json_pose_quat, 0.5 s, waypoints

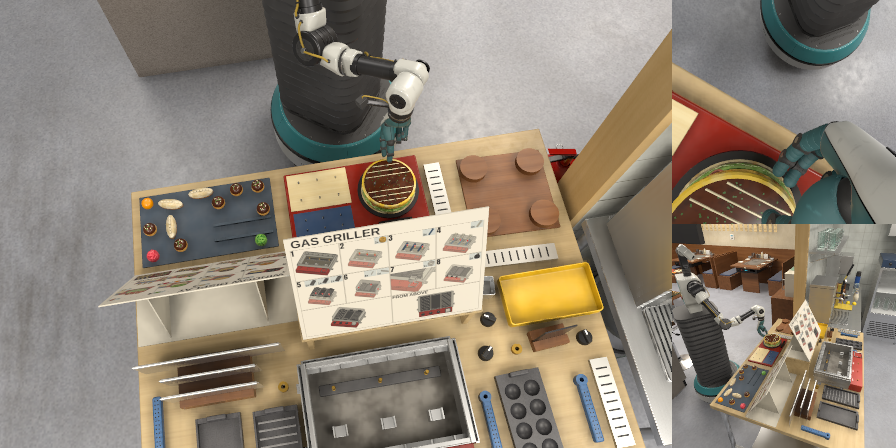R 432 -483 85, 31 -61 -73, -42 60 -68, 29, tips 15 26 124, 23 71 125, 7 69 125, -10 40 61, -21 39 55. Base. Camera 701 -1223 1538, -19 32 -93, 88 47 -2
{"arm": {"position": [0.432, -0.483, 0.085], "rotation": [0.067, -0.260, 0.893, -0.360], "gripper": 0.029, "thumb": [0.015, 0.026, 0.124], "index": [0.023, 0.071, 0.125], "middle": [0.007, 0.069, 0.125], "ring": [-0.010, 0.040, 0.061], "little": [-0.021, 0.039, 0.055]}, "base": [0.000, 0.000, 0.000]}

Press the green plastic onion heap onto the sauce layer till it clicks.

{"arm": {"position": [0.422, -0.467, 0.114], "rotation": [0.072, -0.258, 0.884, -0.383], "gripper": 0.027, "index": [0.023, 0.067, 0.125], "middle": [0.007, 0.068, 0.125], "ring": [-0.010, 0.040, 0.065], "little": [-0.022, 0.039, 0.059]}}
